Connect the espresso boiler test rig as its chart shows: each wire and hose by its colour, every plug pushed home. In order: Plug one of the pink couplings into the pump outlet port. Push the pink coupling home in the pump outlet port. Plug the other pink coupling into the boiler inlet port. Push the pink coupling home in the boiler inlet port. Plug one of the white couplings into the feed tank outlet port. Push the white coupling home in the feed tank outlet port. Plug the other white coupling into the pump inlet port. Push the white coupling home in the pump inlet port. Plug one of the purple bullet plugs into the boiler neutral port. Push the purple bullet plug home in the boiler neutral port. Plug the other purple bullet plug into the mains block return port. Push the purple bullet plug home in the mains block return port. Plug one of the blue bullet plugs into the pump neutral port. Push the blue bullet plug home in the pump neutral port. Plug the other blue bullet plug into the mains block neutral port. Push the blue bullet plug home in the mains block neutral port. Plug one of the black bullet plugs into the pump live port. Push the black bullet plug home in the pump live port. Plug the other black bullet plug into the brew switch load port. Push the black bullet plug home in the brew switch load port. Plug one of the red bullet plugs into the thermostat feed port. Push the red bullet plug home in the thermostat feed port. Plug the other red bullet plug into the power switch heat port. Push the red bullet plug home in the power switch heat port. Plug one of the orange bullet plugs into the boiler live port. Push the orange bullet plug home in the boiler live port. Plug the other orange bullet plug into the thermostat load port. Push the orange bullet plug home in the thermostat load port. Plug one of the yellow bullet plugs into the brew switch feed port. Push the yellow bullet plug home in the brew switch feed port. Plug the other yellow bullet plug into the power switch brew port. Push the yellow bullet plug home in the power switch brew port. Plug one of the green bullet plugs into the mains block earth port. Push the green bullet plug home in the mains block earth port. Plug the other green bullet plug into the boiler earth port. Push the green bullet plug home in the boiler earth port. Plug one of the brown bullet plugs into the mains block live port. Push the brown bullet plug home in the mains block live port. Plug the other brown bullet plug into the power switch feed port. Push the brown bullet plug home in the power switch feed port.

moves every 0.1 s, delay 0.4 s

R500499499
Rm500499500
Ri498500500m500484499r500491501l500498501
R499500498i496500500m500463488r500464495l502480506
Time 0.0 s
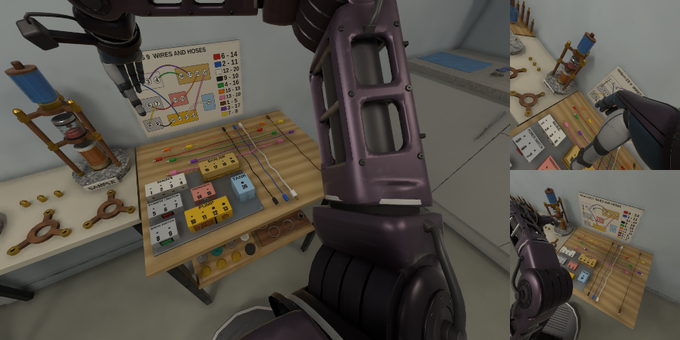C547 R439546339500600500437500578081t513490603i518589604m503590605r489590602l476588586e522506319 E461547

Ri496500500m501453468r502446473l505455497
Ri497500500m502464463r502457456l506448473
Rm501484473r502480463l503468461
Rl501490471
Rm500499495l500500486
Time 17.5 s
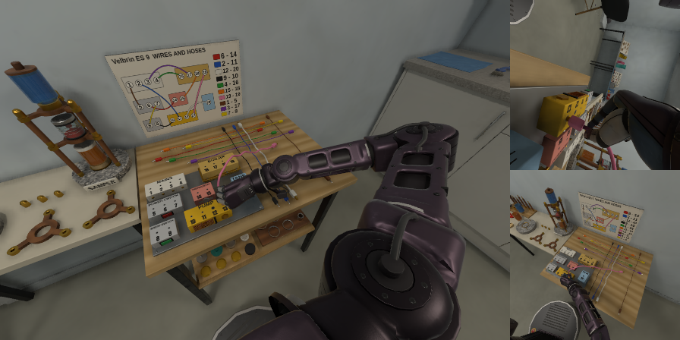C547 R476610327430553547444500417000t512529605i514543605m506537557r492533551l483533546e578559317 E461547

R500508499r500501499l500501499
R500509500
R500509500r500501499
R500510499r500501499l500501500
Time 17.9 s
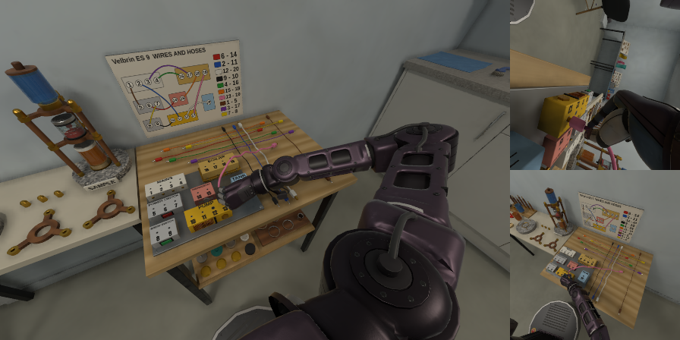C547 R476611327429553548444500417000t512529605i514543605m506537554r492534548l482534544e578560317 E461547

R500511499
R500512500r500501500
hold
hold
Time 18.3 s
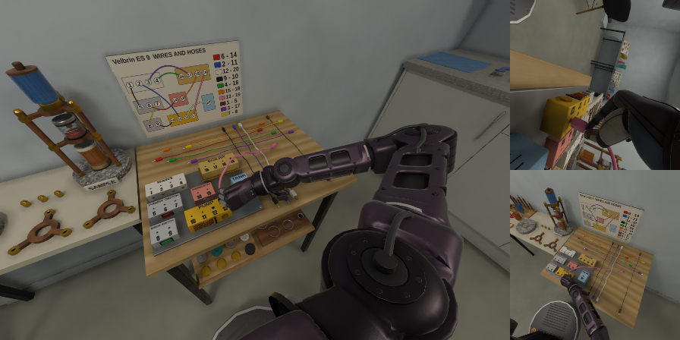C547 R476612327429552548444500417000t512529605i514543605m506538553r492535547l482534543e578560318 E461547

hold
hold
hold
hold
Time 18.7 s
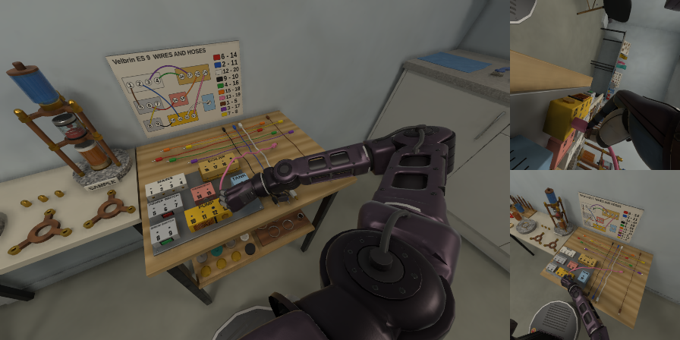C547 R476613328429552548444501417000t512529605i514543606m506538552r492536547l482535543e578561318 E461547

R498505501t504526488i506474485
R497503501t503517494i503485493m500499503r500499502l500500501
R497503501t501502499i500502499m500498506r500498505l500499503
R498503500t501495500i499511500m500500505l501497505
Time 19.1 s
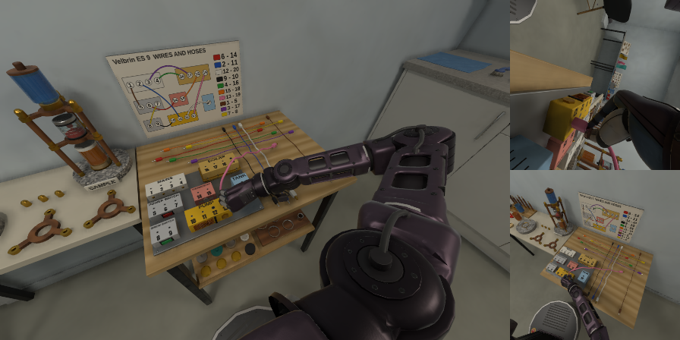C547 R476613328429552548444501417000t512529605i514543606m506538552r492536547l482535543e578561318 E461547

R498502499t501493500i499511499m500500505l501498505
R498499499i499511499m500500502r500500502
R499496498i499505500m499500502r500500502l500500502
R500495498t500499500i500500501m499500502
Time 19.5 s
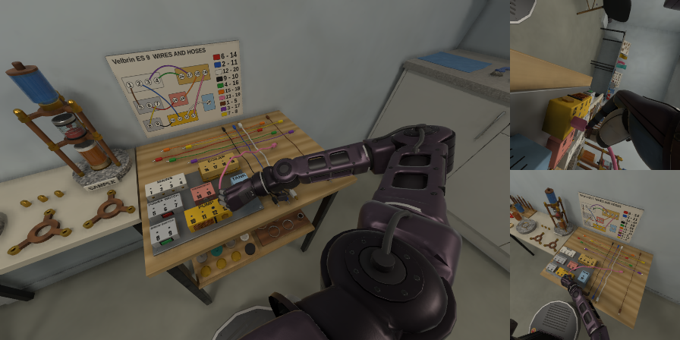C547 R476613328429552548444500417000t511530604i514545606m506536555r492535549l482535544e578561318 E461547

R504491495r500500502l500500501
R509488492t500495500i500503500m500500502
R515483488
R519482488500501500500r500500501
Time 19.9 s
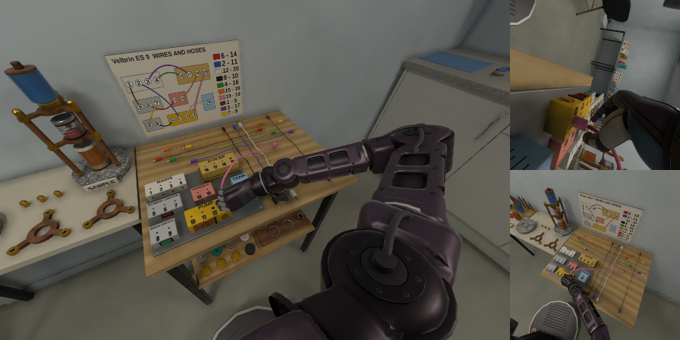C547 R476613327430553547444500417011t512523604i513557605m506536560r492534553l482533549e578560318 E461547

R517486501500507500500
R514491518499513499500
R512495530499518499500
R512496533499520498500
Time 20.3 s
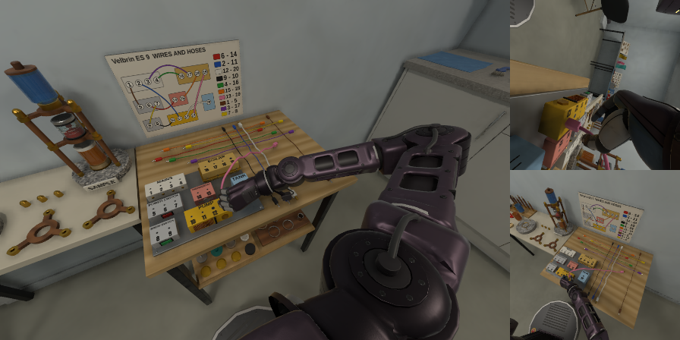C547 R479610325430553547444500417014t512521604i513558606m505536562r492534555l482533550e582558314 E461547

R511496532499520499500
R510495530499519499500
R511495531499519499500
R512495533498520499500
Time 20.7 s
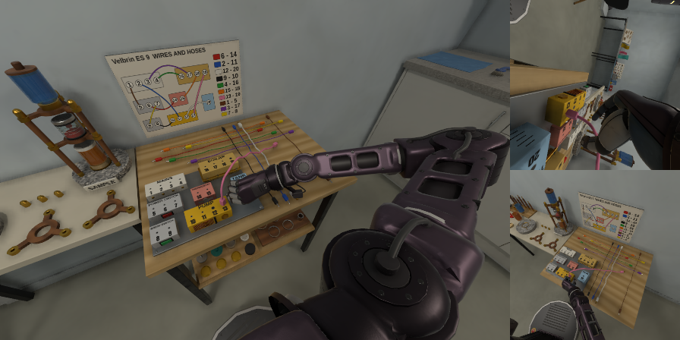C547 R486605330438554556433500426018t512518604i513560605m505536562r492534555l482533550e588556308 E461547

R512495535498521499500
R513495536498522499500
R512495536499522500500
R513495537499522500500
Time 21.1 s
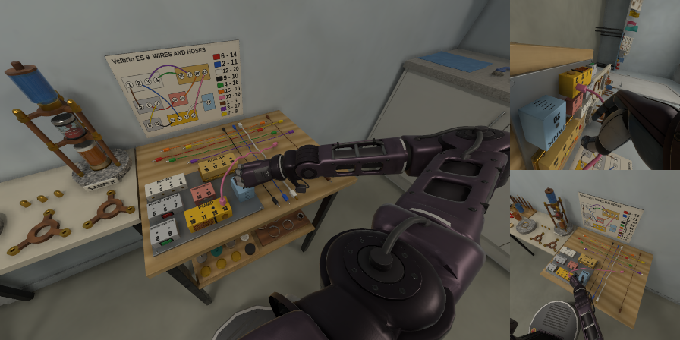C547 R491603343455556569417501445018t512518604i513560605m505536562r492534556l482533550e589555307 E461547

R512498536499521500500
R512502535498521499500
R512507535498521500500
R511511534498521500500
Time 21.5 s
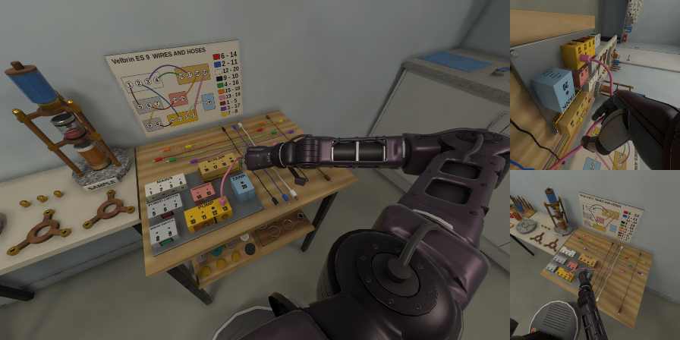C547 R497602357476558578405500470018t512518604i513560605m505536562r492534556l482533550e588556307 E461547

R512514534499521500500
R511515533499521500500
R511516533498521500500
R511516533498521500500
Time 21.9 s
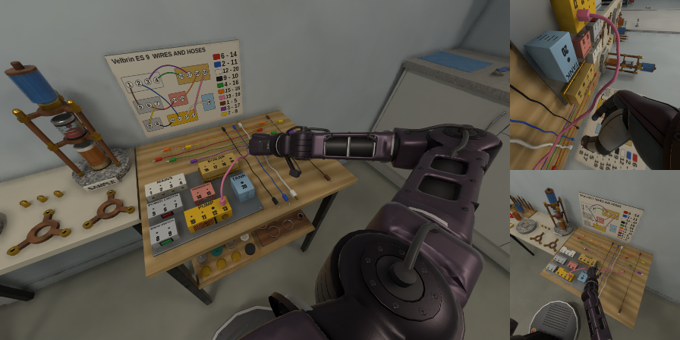C547 R502602369495560580400500494018t512518604i513560605m505536562r492534556l482533550e585556311 E461547

R512517534498521500500
R511517533499521500500
R511517532499521501500
R510517531499520501500
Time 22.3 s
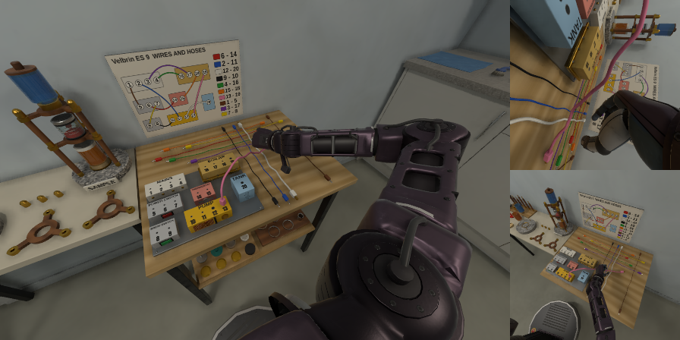C547 R508608384519562576403500525018t512518604i513560605m505536562r492534556l482533550e578558317 E461547

R510517529498519501500
R509516527498517501500
R507516520499513500500
R504516512500508500500
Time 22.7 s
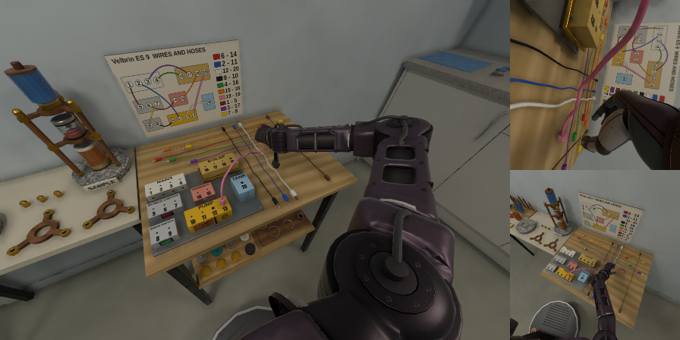C547 R513613395537563568412500548018t512518604i513560605m505536562r492534556l482533550e569560324 E461547

R502513505
hold
hold
hold
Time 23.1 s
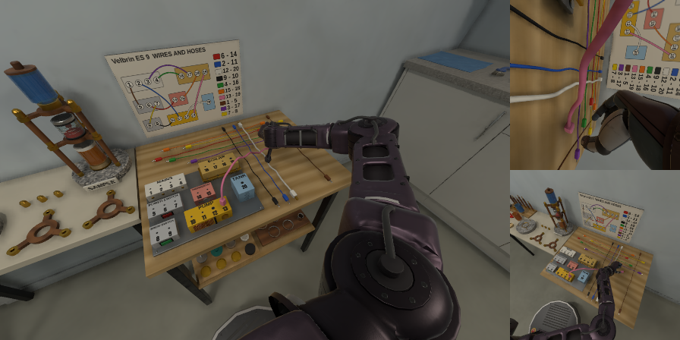C547 R518620407552565555427500569018t512518604i513560605m505536562r492534556l482533550e560563329 E461547

hold
hold
hold
R500499498
hold
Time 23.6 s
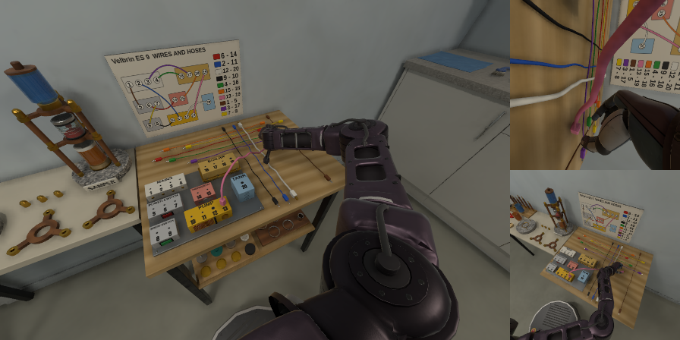C547 R518624409553565554429500571018t512518604i513560605m505536562r492534556l482533550e558565329 E461547

R500499499
hold
R500499499
R501500499500498500500t500501500
R504503500500491500500
R506506501500485500500
R506509500500481500500
R504510499500482500500
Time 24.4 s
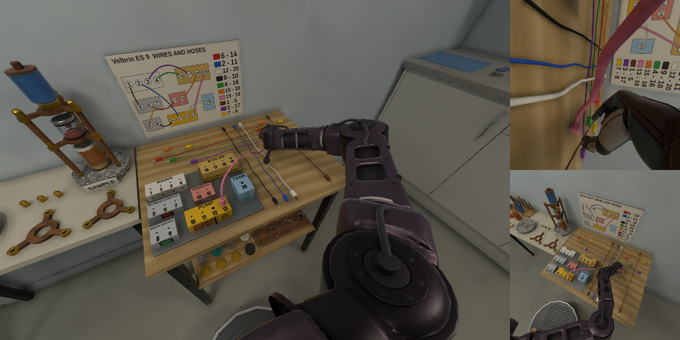C547 R518624409553565554429500571018t512518604i513560605m505536562r492534556l482533550e558565329 E461547

R503511498500487500500
R501510499500493500500
hold
hold
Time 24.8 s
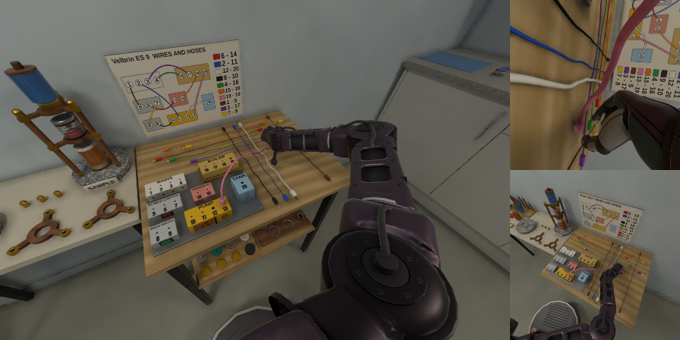C547 R520626409544565561419500558017t512519604i513560605m505536562r492534556l482533550e562565328 E461547

hold
hold
hold
hold
